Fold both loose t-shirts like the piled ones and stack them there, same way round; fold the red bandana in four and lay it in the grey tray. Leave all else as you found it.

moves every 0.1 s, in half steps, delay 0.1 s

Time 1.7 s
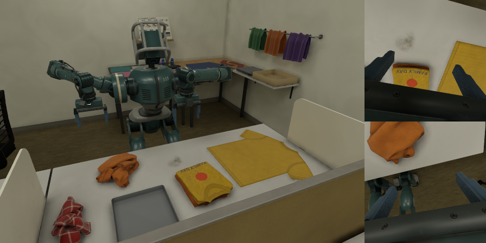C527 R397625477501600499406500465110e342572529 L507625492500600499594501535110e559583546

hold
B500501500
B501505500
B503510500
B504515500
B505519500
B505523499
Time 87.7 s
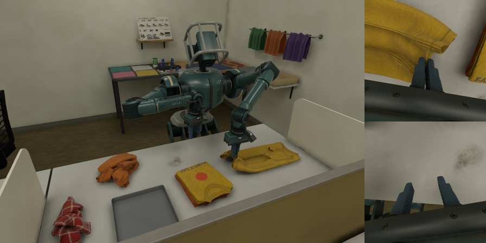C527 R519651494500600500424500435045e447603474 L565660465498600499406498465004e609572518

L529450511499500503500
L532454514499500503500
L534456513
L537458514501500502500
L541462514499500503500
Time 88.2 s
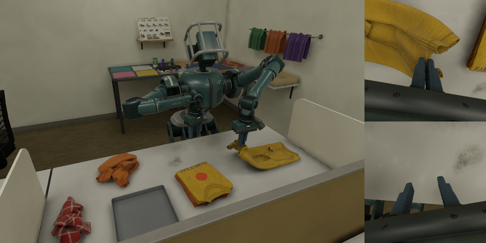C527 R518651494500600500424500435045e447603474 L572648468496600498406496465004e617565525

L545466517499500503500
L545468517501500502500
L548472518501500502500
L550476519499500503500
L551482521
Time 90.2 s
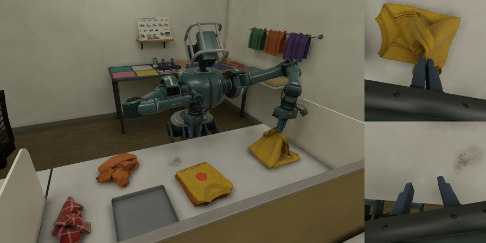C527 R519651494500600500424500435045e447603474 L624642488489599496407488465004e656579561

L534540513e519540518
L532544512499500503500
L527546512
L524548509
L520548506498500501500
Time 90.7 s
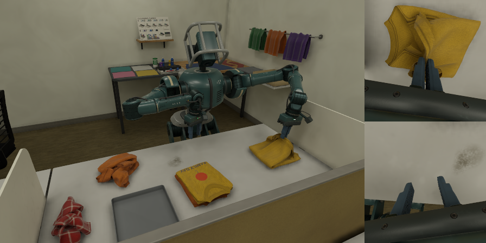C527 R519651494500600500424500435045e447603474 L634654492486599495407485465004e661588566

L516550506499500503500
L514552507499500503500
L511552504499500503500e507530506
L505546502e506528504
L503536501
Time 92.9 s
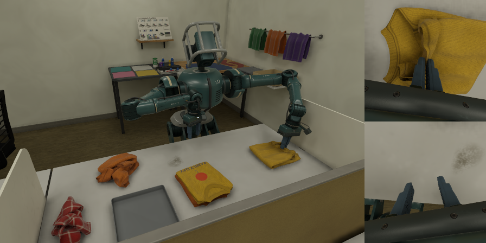C527 R517651495501600500424501435045e447603474 L637670493485599493407483467004e662595567

Le489460490
Le486458489
Le485458485
Le484462483
hold
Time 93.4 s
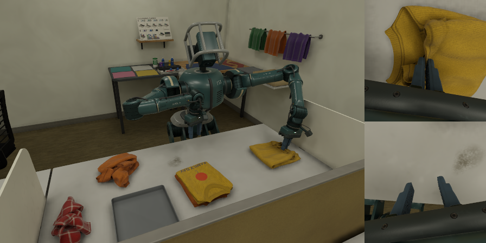C527 R519651494500600500424500435045e447603473 L639672494483598494408482465004e659586564

hold
hold
hold
hold
L503496501500500500512
L503490501500500500526
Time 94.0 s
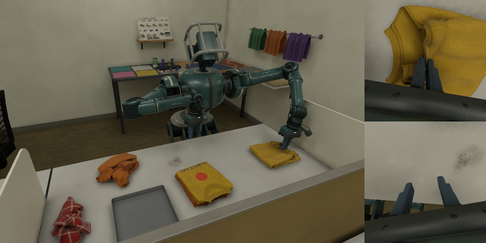C527 R519651494500600500424500435045e447603473 L639672494484598494408483466004e658583562

L503484501e505506511
L500480500499500498519e506506513
L501470502503500492500e502502505
L500454500505500487500e499494503
L494438501505502482500e496490502
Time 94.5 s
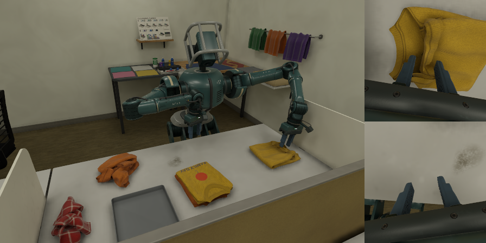C527 R519651494500600500424500435045e447603474 L639665494487599495407486465036e659583565

L486428504505502482500e496490502
L475422509507508486500e500496504
L464422514504516489500e504508505
L453430523502522495500e504506509
L446440535502526499500e502496514
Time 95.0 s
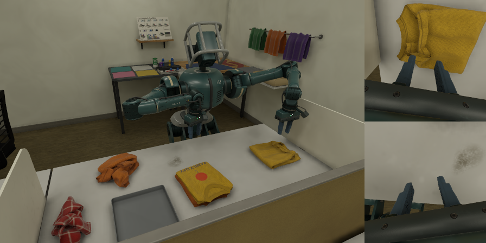C527 R518651494500600500424500435045e447603474 L633646496500600499404500473036e659582566

L440450546500530500500e500488520
L440460553500532500500e500488524
L446474555501532502500e502494523
L456484553501532502500e501496522
L465492544503528501500e503498516
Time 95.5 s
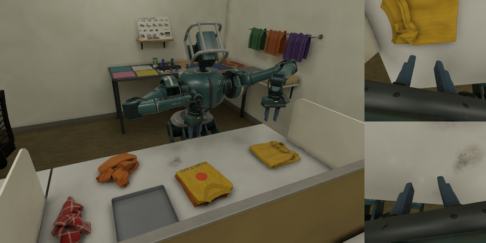C527 R518651494500600500424500435045e447603474 L618635509500600499400500501036e659580572

L475496533503522501500
L488500516
L496500506
L500500500500500500500
hold
B498500500
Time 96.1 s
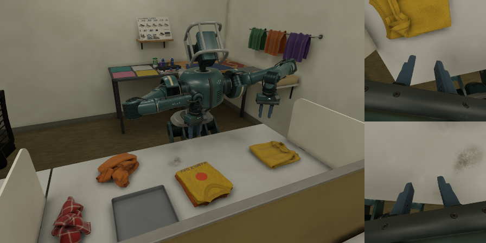C527 R519651494500600500424500435045e447603474 L614634515500600500401500513036e659580574

B490500500
B476500500
B465500500
B464500500
B475500500
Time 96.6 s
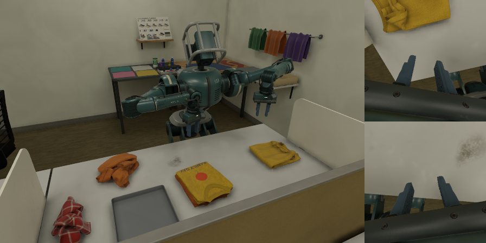C527 R516651502500600500424500435045e444603482 L611634523500600500401500513036e656580582

hold
hold
hold
hold
hold
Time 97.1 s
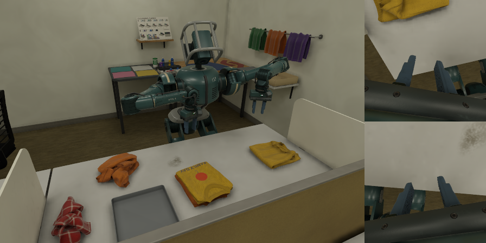C527 R513651508500600500424500435045e442603488 L609634529500600500401500513036e654580588

hold
R518500492502502499500
R539500485501504497500
R559502476502506495500
R571502473504508494500
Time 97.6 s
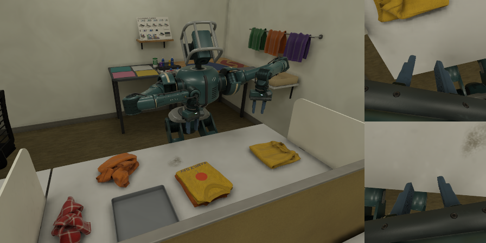C527 R516651507501600501423501436045e445603486 L608634529500600500401500513036e654580588

R577504470504510494500
R579504471504510494503
R579504471504508494500
R577506472503508492500
R576508475501510493500
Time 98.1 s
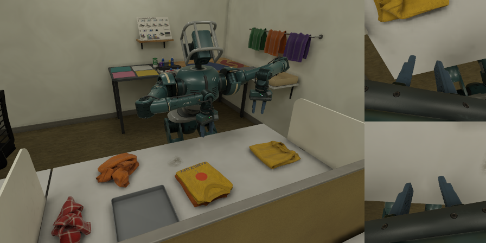C527 R537652499506600505418508443048e461605481 L609634529500600500401500513036e654580588

R576508475501510493500
R577506477503508492500e556502497
R577508477503508492500e559498500
R577508477504508494500e560506502
R575510477504510494500e559510504
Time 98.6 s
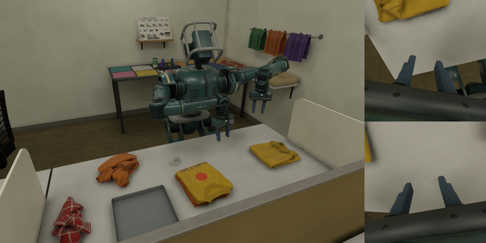C527 R558654493512599507414514450048e477606480 L608634529500600500401500513036e654580588

R575510477503510492500
R576512479501508493500
R577514481501508493500
R577520481501508493500
R575524482501506493500
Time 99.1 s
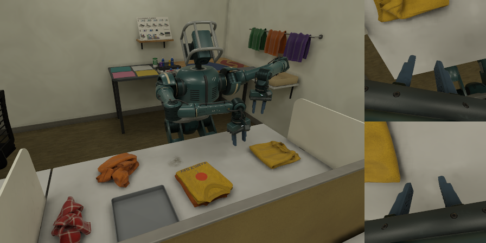C527 R578657487518598509411520458048e493609482 L609634529500600500401500513036e654580588

R573528483501506493500
R574532485501508493500
R572534485502508495500
R561528488502506495500
R546520490500504496500
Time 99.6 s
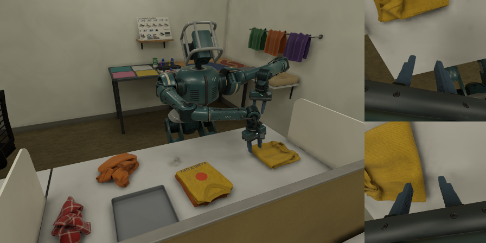C527 R596664483523597510410525464048e511614489 L608634529500600500401500513036e654580588

R524512494
hold
hold
hold
R503502501499500503500
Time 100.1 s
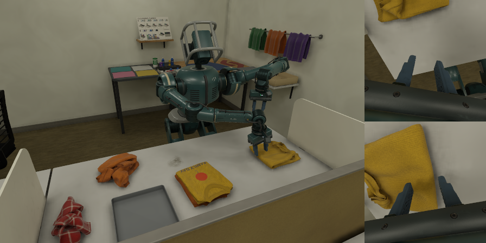C527 R604668481525596510410527466048e517616493 L608634529500600500401500513036e654580588

R504506500497500508500
R507512501494500511500
R506516499493500514500
R504516500495500513500
R501516502496500511500
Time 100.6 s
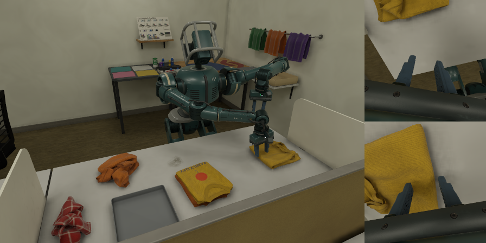C527 R605671481518598506408519466048e523615497 L609634529500600500401500513036e654580588

R500518500
R500518500
R502516499
R500512500
R500508500
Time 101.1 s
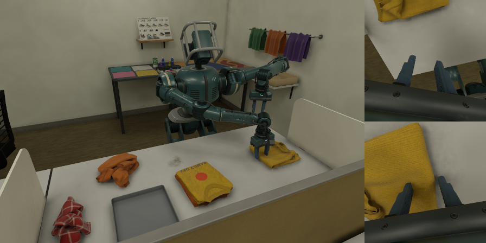C527 R605675482513599505407514465048e526616500 L608634529500600500401500513036e654580588

hold
hold
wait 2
R501502502
R501506502
R503508501
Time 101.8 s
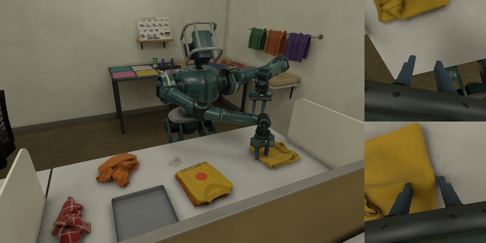C527 R605676482514599505407514465048e526617500 L609634529500600500401500513036e654580588

R502506499
R500506500
R500506500
R500506500
hold
hold
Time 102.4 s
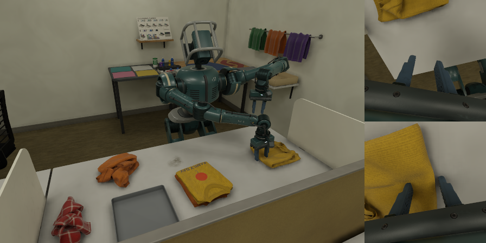C527 R606678482513599505407514465048e527618501 L608634529500600500401500513036e654580588

R503506501500500500495
hold
R505504502500500500494
R505504502
R504504500500500500494
R504506500
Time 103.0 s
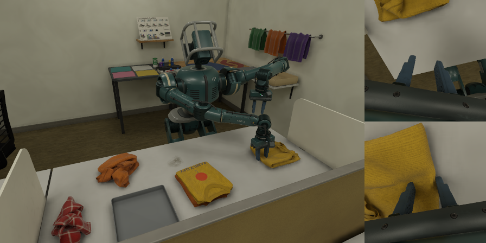C527 R606678482513599505407514465039e527618501 L609634529500600500401500513036e654580588

R503506501500502500496
R503504501
R503506501501500502495
R503506501
R503506501499500503495
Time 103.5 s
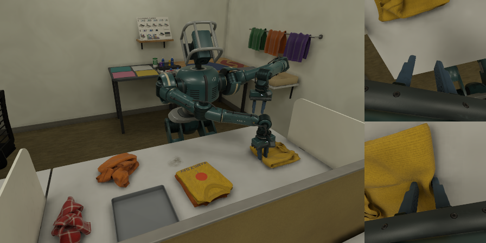C527 R608678482514599505407515466025e528618502 L608634529500600500401500513036e654580588

R503506501
R502506499500500500495
R503506501500500500500
R503506501501500502495
R503506501
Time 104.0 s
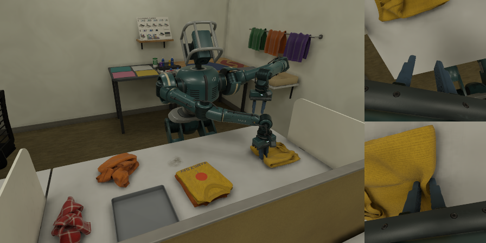C527 R609678483514599505407515465017e530618503 L608634529500600500401500513036e654580588

R503506501498500501495
R503506501
R504506500500500500497
hold
R503506503
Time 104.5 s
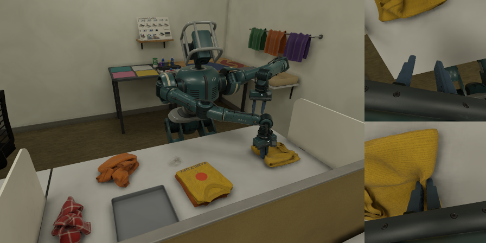C527 R609678483514599504407515465007e531617505 L608634529500600500401500513036e654580588

hold
hold
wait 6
R500500500
R500492500
R498482501499502503500
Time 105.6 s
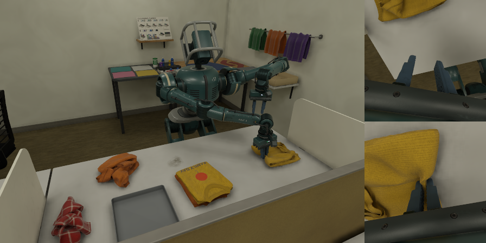C527 R610677483514599505407515465007e531617505 L608634529500600500401500513036e654580588

R496466500500502504500e506470499
R496454500500500504500e502466499
R493448499498500505500
R491448500498500505500
R488448499498500505500
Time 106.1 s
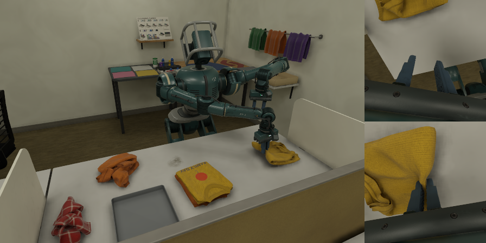C527 R609668483511599504407511466007e531611505 L609634529500600500401500513036e654580588

R488448499499500507500
R488448499499500507500
R487450501498500505500
R487450499498500505500
R486448498498500505500
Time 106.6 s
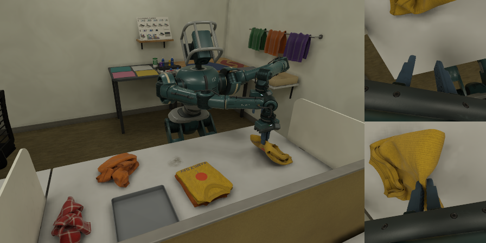C527 R606656483506600503406506465007e531604504 L609634529500600500401500513036e654580588

R487450499498500505500
R483450497498500505500
R482452495499498507500
R482454495498496505500
R480452494499492503500e489468494
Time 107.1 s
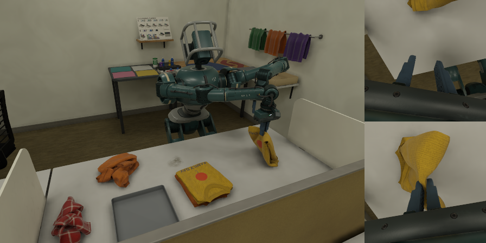C527 R602641482500600501406501465007e531597505 L608634529500600500401500513036e654580588

R475450489500490500500
R474448485500488500500
R474450485501488502500
R471450484501488502500
R469454483500488500500
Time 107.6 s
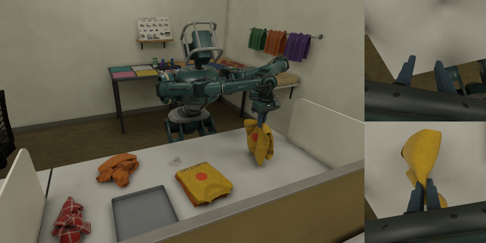C527 R595628479499600500410499456007e526589503 L609634529500600500401500513036e654580588

R469460483500486500500
R469466483500486500500
R468474482501486502500
R470482481501484502500
R472490482500480500500
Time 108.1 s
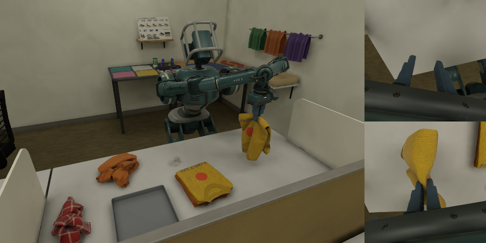C527 R587618475499600500416499446007e520585499 L609634529500600500401500513036e654580588

R474494485498478501500
R483498490
hold
R500500500500498500500
hold
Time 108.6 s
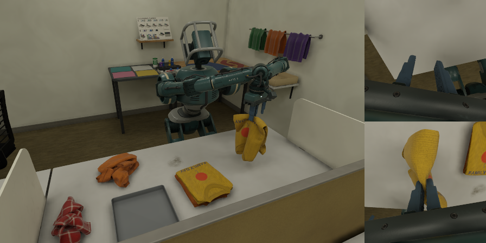C527 R582616471499600499424499435007e515584495 L609634529500600500401500513036e654580588

hold
hold
hold
hold
hold
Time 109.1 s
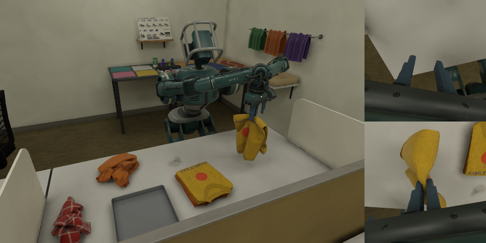C527 R582616471499600499424499435007e515584495 L609634529500600500401500513036e654580588

R490498491500490500500e489492496
R477496484498480501500
R471492480498476501500
R472494482498474501500
R473496479498474501500
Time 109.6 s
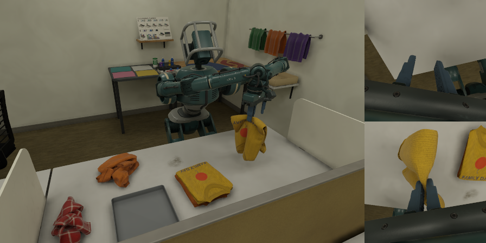C527 R578615469499600498432498426007e511583494 L608634529500600500401500513036e654580588

R473496479498474501500
R473494479498476501500
R473494479498476501500
R473496479498474501500
R473496479498474501500
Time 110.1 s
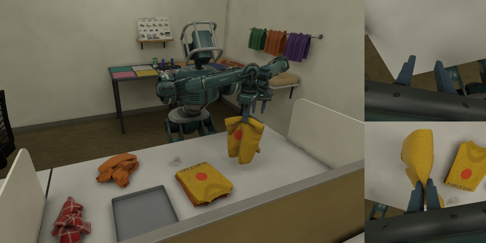C527 R571614463500600495451496413006e504583490 L609634529500600500401500513036e654580588

R472496477498476501500
R474496476498476501500
R474496476496476502500
R474496476496474502500
R474496476498474501500
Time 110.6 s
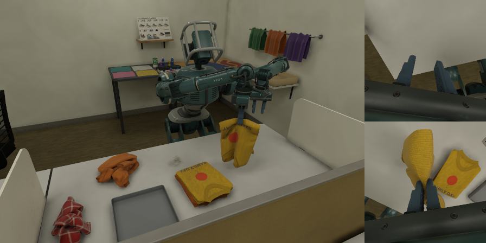C527 R564613457500600493472493404006e498583488 L609634529500600500401500513036e654580588

R474498476498476501500
R476498476498476501500
R476498476499474503500e481494497
R475496474499476503500
R473496475498476501500
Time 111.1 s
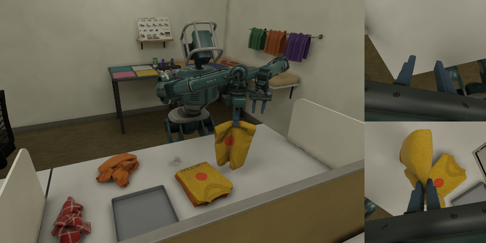C527 R557612451501600491496491400006e493584486 L609634529500600500401500513036e654580588

R473498475498476501500
R475498474498474501500
R476498471498474501500
R476498471498474501500
R475498474498476501500
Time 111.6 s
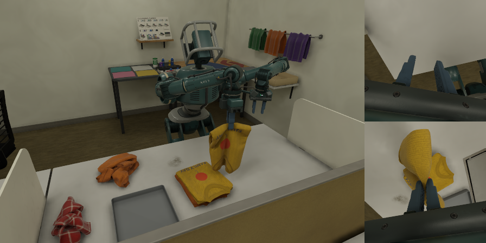C527 R550612443503599490519489402006e488584485 L609634529500600500401500513036e654580588

R475498474496476500500
R476500471496476500500
R477500473498476501500
R481498476498480501500
R486498482498484501500
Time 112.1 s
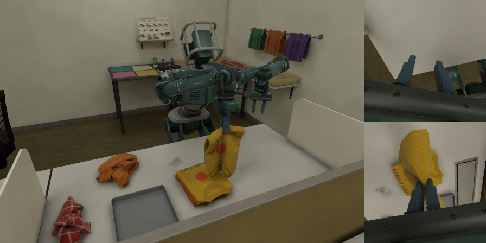C527 R544612436505599488540487409006e485584484 L609634529500600500401500513036e654580588

R491500491
hold
R500500500500500500500
hold
hold
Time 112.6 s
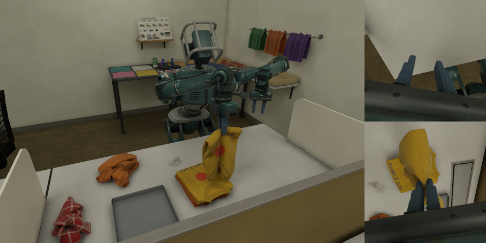C527 R542612434506599488547486413006e484585484 L609634529500600500401500513036e654580588

hold
hold
hold
hold
hold
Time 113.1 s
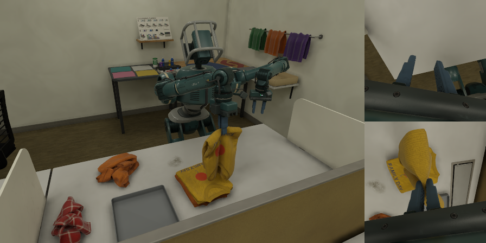C527 R542612434506599488547486413006e484585484 L609634529500600500401500513036e654580588

hold
hold
hold
hold
hold
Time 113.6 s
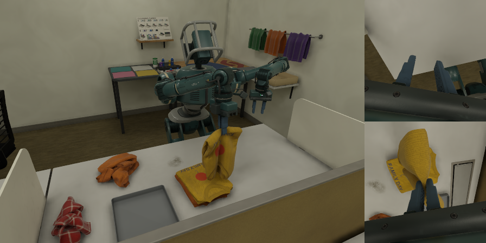C527 R542612434506599488547486413006e484585484 L609634529500600500401500513036e654580588

hold
hold
hold
hold
hold
